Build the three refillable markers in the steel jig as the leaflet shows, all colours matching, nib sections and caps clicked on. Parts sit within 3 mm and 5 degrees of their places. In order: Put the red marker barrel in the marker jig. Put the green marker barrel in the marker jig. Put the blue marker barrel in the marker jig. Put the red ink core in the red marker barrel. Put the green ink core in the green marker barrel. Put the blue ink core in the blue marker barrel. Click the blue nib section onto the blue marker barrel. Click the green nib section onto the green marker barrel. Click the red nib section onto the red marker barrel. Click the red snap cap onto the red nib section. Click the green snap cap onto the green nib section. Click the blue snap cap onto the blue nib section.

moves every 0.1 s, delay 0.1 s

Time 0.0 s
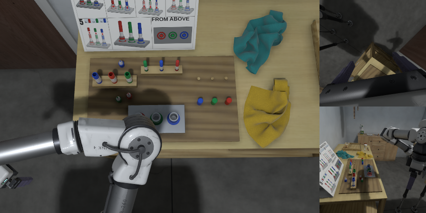C578 R397692251498600500422498562110e487651264

hold
B495500500
B482500500
B466501500
B454502500
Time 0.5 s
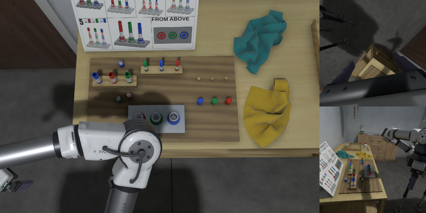C578 R398693247498600500422498562110e487651261

B451502500
B458501500
B472500500
hold
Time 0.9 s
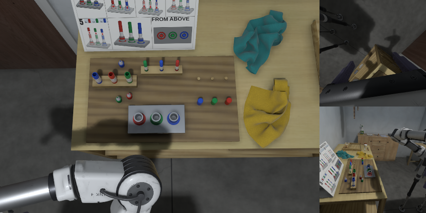C578 R397692227498600500422498562110e487651242

hold
hold
hold
hold
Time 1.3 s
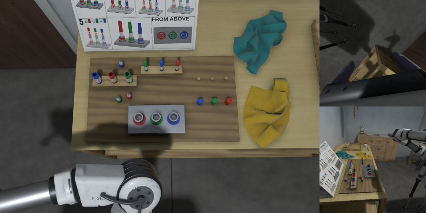C578 R398693227498600500422498562110e487651240

hold
hold
hold
R503500504499503501460
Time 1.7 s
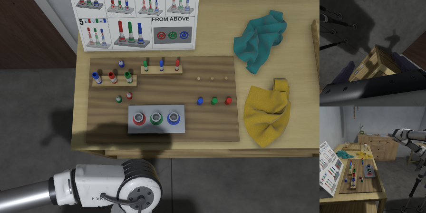C578 R398692226498600500422498562110e487651240

R506501509498507502460
R510502516497512503460
R512502521496516504500
R514503524495518505460
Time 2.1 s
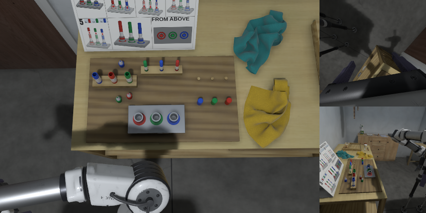C578 R401693231494600497430498572099e491653239

R514503525495518505460
R514503525496519506467
R514503525497519506500
R515504526497519506500
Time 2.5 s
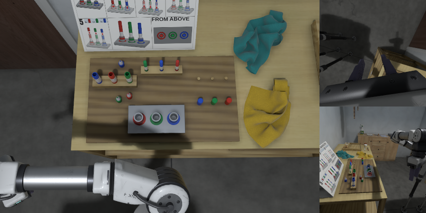C578 R407694242485599493453498588044e502657236

R514504527497519507500
R514504526498519507500
R514504526499518507500
R514504527499518507500
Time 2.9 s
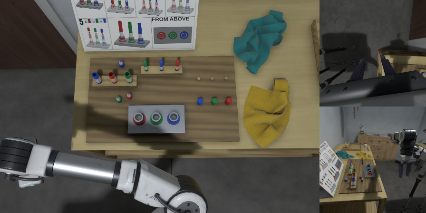C578 R413696253473596495478499598044e511662231

R514505527499519507500
R514505527500519507500
R514504527500519507500
R514504528501519507500
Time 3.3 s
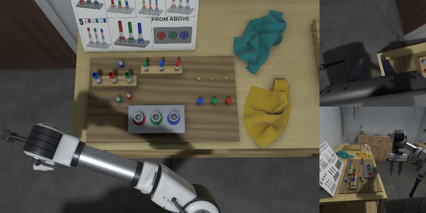C578 R419697264463593503506499600044e519667226

R514505528502519507500
R515505528502518507500
R515505528502518507500
R515505528503519506500
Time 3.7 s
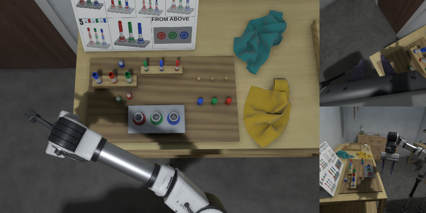C578 R425699276456588516532499595044e525670221

R515505528503519506500
R516506528504519506500
R516506529504519506500
R516506529505519506500
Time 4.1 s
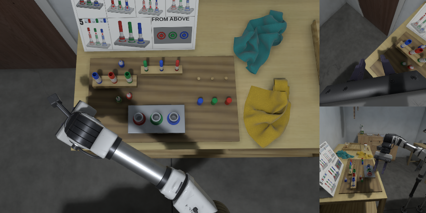C578 R432702288455583532557499582044e529672217

R516506529505519506500
R517507528506519505500
R517507528506519504500
R517508527506519504500
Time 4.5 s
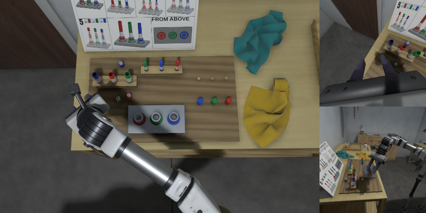C578 R439704300460577550578499563044e531673214

R518508527506519504500
R518509527507519503500
R518510527507519503500
R517511526507519503500
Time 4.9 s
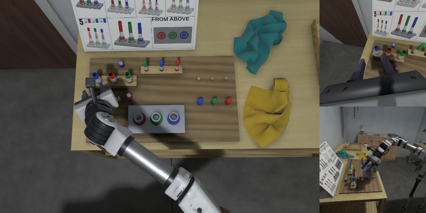C578 R446708312472570566592500540044e532674214

R517513525507519502500
R515515522507518501500
R513517519507517501500
R509515512506514500500
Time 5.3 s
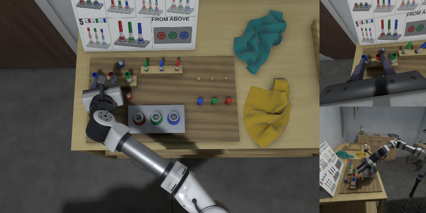C578 R453714322489562578599500514044e530678218

R506512506504510500500
R502506502
hold
hold
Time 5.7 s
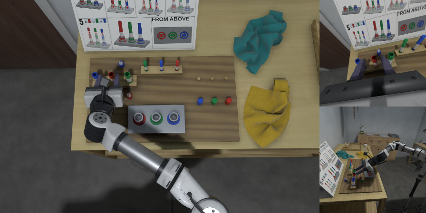C578 R455718324498558581600500502044e528683221

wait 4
R501504502
R502509505
R502513509
R500515511
